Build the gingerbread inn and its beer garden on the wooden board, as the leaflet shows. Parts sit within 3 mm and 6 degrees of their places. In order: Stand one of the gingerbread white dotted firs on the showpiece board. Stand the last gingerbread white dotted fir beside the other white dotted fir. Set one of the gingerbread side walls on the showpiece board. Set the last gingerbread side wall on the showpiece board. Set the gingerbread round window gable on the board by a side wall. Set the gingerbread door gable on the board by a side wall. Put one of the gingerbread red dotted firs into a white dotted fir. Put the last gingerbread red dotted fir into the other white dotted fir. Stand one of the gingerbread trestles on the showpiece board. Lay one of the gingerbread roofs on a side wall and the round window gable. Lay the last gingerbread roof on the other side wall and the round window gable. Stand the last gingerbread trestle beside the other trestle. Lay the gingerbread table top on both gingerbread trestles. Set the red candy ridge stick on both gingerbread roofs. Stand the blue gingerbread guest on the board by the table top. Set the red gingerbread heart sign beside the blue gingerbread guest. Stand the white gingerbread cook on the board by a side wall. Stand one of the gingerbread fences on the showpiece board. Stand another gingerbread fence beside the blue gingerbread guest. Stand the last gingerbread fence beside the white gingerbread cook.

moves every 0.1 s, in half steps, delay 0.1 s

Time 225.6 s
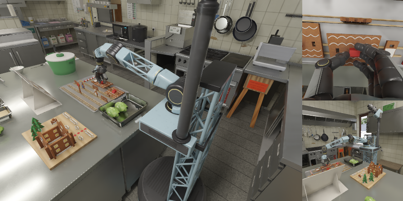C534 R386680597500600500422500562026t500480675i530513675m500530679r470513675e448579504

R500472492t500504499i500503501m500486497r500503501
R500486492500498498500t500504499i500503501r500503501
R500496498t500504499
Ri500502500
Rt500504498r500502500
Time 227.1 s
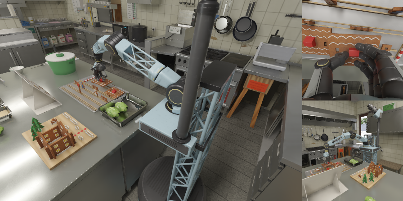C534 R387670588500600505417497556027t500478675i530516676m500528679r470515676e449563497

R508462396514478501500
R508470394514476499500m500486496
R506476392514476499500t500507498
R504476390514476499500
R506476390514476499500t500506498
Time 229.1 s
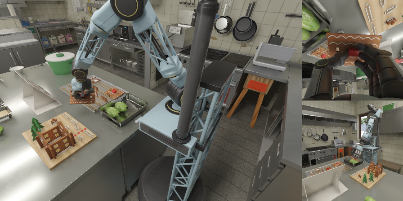C534 R389642472471586542407485466027t500477676i530518677m500527679r470518677e484501411

R496476394514480501500e541484470
R494474394512480502500e539490462
R496476394512480502500e536494455
R496478392512480502500e534496453
R496478394512480502500e532500455
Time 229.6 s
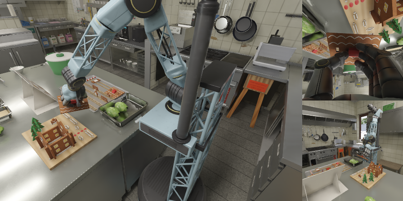C534 R387635443461580545416489447027t500477676i530518677m500527679r470518677e495498401

R494480394512480502500e530502457
R496482394512480502500e528504459
R496486392512480502500e522506457
R496490392512480502500e516508461
R494502394512480502500e505510470
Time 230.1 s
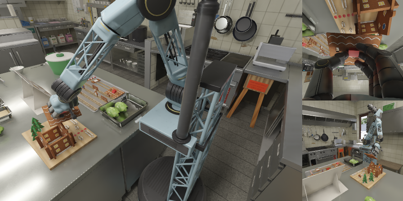C534 R386630413451574546428495431027t500477676i530518677m500527679r470518677e503498390

R496516396510480502500e491514476
R497542418508484502500e477524467
R498572450506490500500e468540445
R499586476e468548437
R500578494e472546445
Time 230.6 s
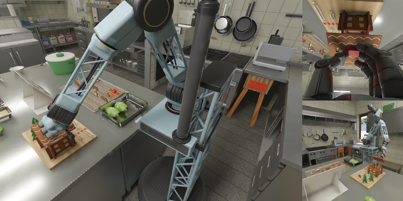C534 R385641392445570544438501421027t500477676i530518677m500527679r470518677e500505379

R500556502e478534461
R498536506e485524475
R496520504e492514488
Re498504496
hold
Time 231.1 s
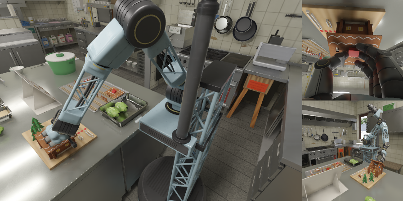C534 R384653392444570544438501421027t500477676i530518677m500527679r470518677e494513369

hold
hold
hold
hold
R502500500502498504500
R500500500504498506500
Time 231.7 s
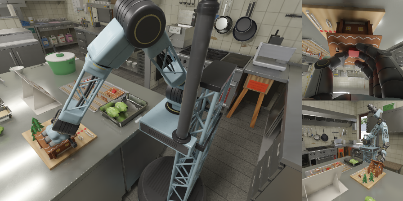C534 R384653392444570544438500421027t500477676i530518677m500527679r470518677e494513369

R500504500504498508500
R496506502504498508500
R494508506
R492510506
R494506506
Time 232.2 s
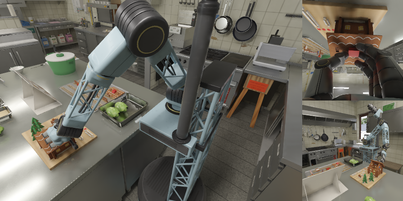C534 R383655393440566545440500420027t500477676i530518677m500527679r470518677e496517362

hold
hold
hold
hold
R498500502500498500500
R496502504498498498500
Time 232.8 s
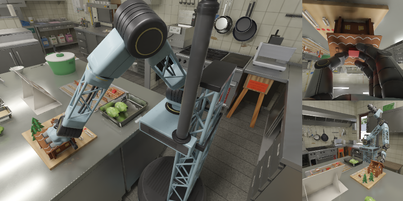C534 R382656393440566545440500420027t500477676i530518677m500527679r470518677e495518362

R496506504
R496506504
hold
R500500500
hold
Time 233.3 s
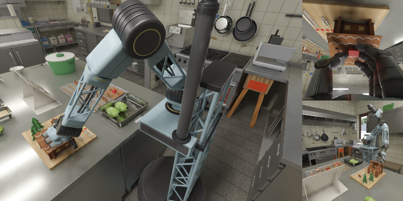C534 R381657394440567544440500420027t500477676i530518677m500527679r470518677e494519362

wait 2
R500500502t500503499m500493498
Rt500500499m500499500
R500500500t500499500i500501500m500501500r500501500
hold
Rt500499500i500502500m500501500r500502500
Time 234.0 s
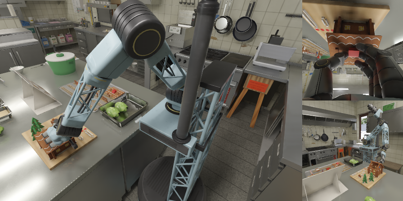C534 R381657394440567544440499420030t500475676i530518677m500529679r470518677e494519362

Rt500499500i500502500m500501500r500502500
Rt500494500i500506500m500505499r500506500
Rt500491500i500510501m500507499r500511501
Rt500490500i500512501m500507499r500512501
Ri500509501m500504500r500509501
Rm500501500
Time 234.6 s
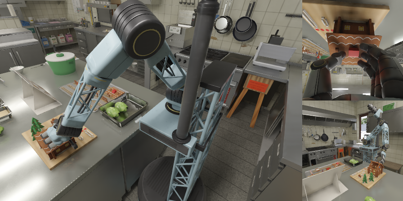C534 R381657394440567544440500420046t500466676i530529678m500536678r470529678e494519362

Rt500499500m500498500r500503500
Rm500497500
Ri500501500
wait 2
R508488494
R516472489
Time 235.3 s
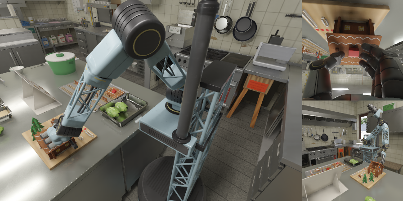C534 R381657394440567544440500420046t500464676i530533678m500534678r470533678e494519362

R518446495500502500500
R512430504
R506452506498502498500
hold
hold
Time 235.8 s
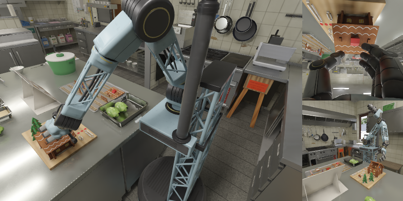C534 R385644393441567544440499420046t500464676i530533678m500534678r470533678e500509371

R500500500
R502496508m500499500r500499500
R512494544496510500500
R521492583490518500500
R524496605486522501500
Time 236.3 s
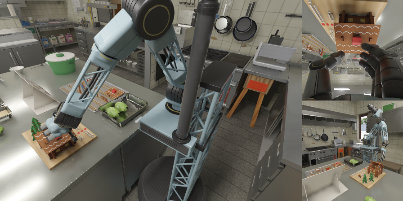C534 R386644397442568545437498422046t500464676i530533678m500533678r470533678e500508373

R526504607486524501500
R526512603488524500500
R526514603488524500500
R530516603488524498500
R528518603486524499500
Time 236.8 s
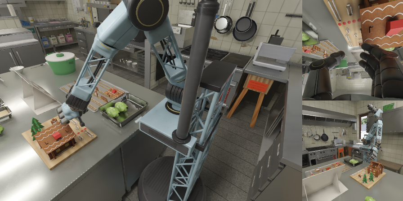C534 R392646425452573548422489439045t500464676i530533678m500533678r470533678e497504383

R528518603486526501500
R528518603488526500500
R530520603488524498500
R528520603486524499500
R528518603486526501500
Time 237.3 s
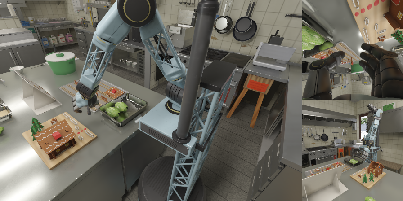C534 R400651453464579549410483460045t500464676i530533678m500533678r470533678e490503394

R530518599486524501500e472500559
R528518595486524501500e472502557
R528516595488524500500e472502561
R526516591488524498500e475502569
R523516585488522498500e479502573
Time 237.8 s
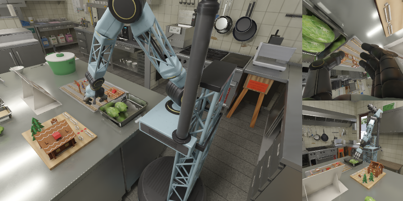C534 R408656481474585545403479485045t500464676i530533678m500533678r470533678e481503411

R523516583488522500500e483502575
R523516581488522500500e485502577
R521514579488520500500e487504577
R521514581488520500500e489506576
R523514583488522500500e491510576
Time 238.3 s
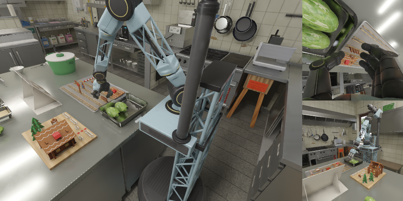C534 R414661503484590540402479507045t500464676i530533678m500533678r470533678e476504431

R523514585488524500500e491512578
R524516593486526501500e489518580
R526520601484528501500e485524581
R526520607484530501500e481532579
R524520605484530501500e481534581
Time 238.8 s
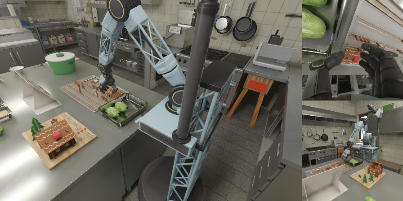C534 R421666528492595531407482533045t500464676i530533678m500533678r470533678e472509452

R520524599484528501500e485538587
R520532593486526503500e489542586
R517538575488522502500
R512540552492516500500
R505534528
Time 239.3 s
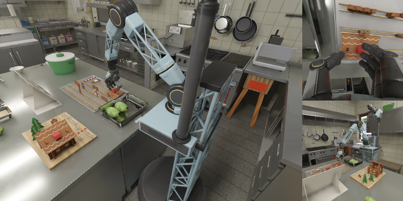C534 R426674553499598518419488558045t500464676i530533678m500533678r470533678e468520474

R500524510500502502500
R502512502
hold
R500500500500500500500
hold
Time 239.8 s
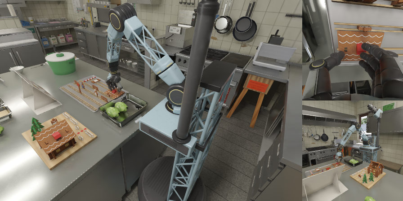C534 R427680557499599517421489561045t500464676i530533678m500533678r470533678e466524479

hold
Rt500513500i500511500m500511500r500511500
Rt500516499i500514502m500514502r500514502
Rt500516498i500514501m500514501r500514501
Rt500517497i500514501m500514501r500514501
Rt500516496i500514500m500514500r500514500
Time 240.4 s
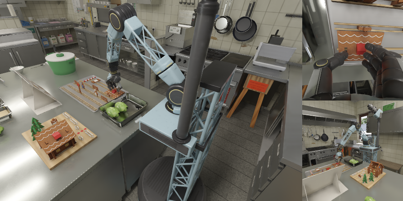C534 R427680557499599517421489561044t500477675i530545679m500545680r470545679e466524479

Rt500516496i500514500m500514500r500514500
Rt500512497i500512499m500512499r500512499
Ri500509498m500509498r500509498
Ri500505499
Rm500503499r500503499
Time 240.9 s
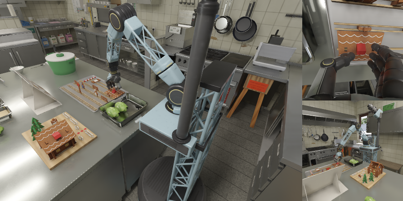C534 R427680557499599517421489561044t500496671i530564679m500563679r470563679e466524479

Ri500501500
hold
R500502500
R498510500
R496522502
R494532504
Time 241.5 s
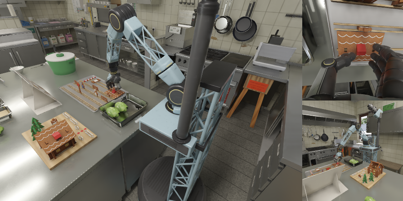C534 R427681557499599517421489561045t500498671i530566678m500566678r470566678e465525479

R496536504
R492524506
R490508508
hold
hold
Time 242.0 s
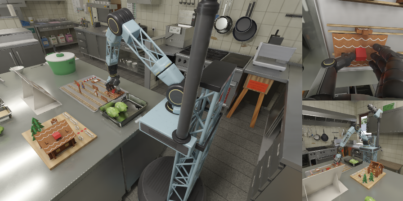C534 R424687559499599517421489561045t500498671i530566678m500566678r470566678e462530482

R500500500
hold
Rm500489500
Rm500486501
Rm500486501
Rm500486500
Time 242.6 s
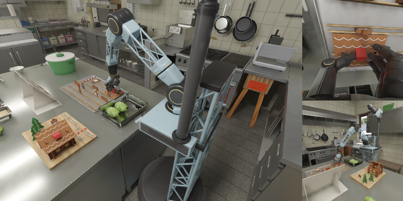C534 R424687559499599517421489561035t500498671i530566678m500556678r470566678e462530482

Rm500486499
Rm500486499
Rt500500499m500486498
Rt500499500m500486498
hold
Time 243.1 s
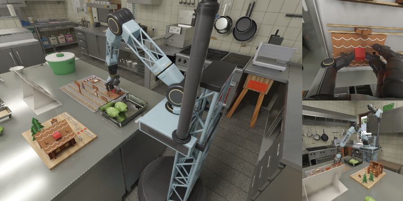C534 R424687559499599517421489561027t500496671i530566678m500546678r470566678e462530482

Rt500501500
Rt500503500
Rt500505500
hold
R500498500
R500490502t500503497
R500476502t500504496
R500454500t500505495
